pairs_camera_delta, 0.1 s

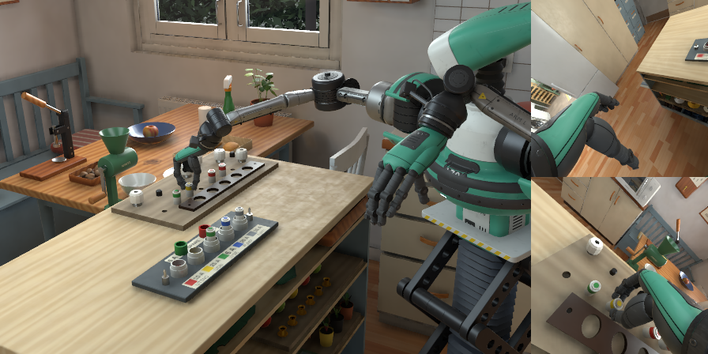R -221 22 1801, 3 92 39, -90 -15 41, 17, tips 15 29 125, 24 60 126, 6 62 126, -10 40 66, -22 39 60. L 224 48 1059, 2 93 38, 86 -21 47, 96, tips 15 12 123, 21 -106 124, 4 -106 125, -13 -107 122, -28 -104 102. Base. Camera 747, -2 -93 -38

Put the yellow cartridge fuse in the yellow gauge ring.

R: position x=+0 y=+0 z=+0 grip=-15 thumb thumb_x=+0 thumb_y=+7 thumb_z=-2 index index_x=+0 index_y=-4 index_z=-2 middle middle_x=+0 middle_y=-1 middle_z=-1 ring ring_x=+0 ring_y=+0 ring_z=+0 little little_x=+0 little_y=+0 little_z=+0 | L: position x=+0 y=+0 z=+0 | base forward=+0 left=+0 turn_left=+0.0
